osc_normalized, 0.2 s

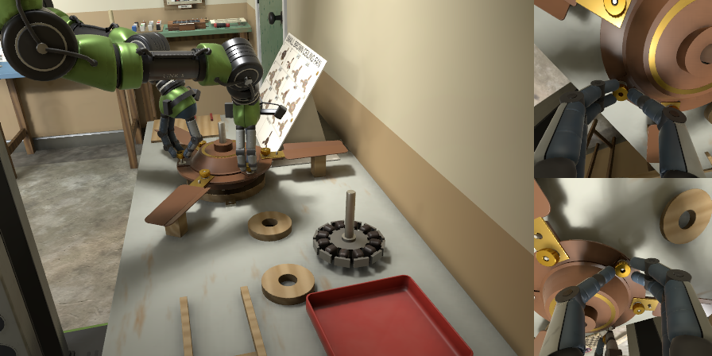R 475 -63 92, -2 -7 -100, -30 -95 7, 21, tips 0 -19 145, 12 18 145, -12 19 146. L 334 32 99, -3 4 -100, 74 -67 -5, 12, tips 0 14 145, 12 -14 146, -12 -15 147. Base. Camera 312 -995 526, 19 87 -45, 97 -23 -4

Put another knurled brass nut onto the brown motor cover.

[-0.006, -0.001, 0.009, 0.003, -0.003, 0.699, 0.67, 0.000, 0.000, 0.000, 0.000, 0.000, 0.000, 0.000, 0.000, 0.000, 0.001, 0.001, -0.027, 0.001, 0.007, -0.005, 1.00, 0.000, 0.000, 0.000, 0.000, 0.000, 0.000, 0.000, 0.000, 0.000, 0.000, 0.000, 0.000]
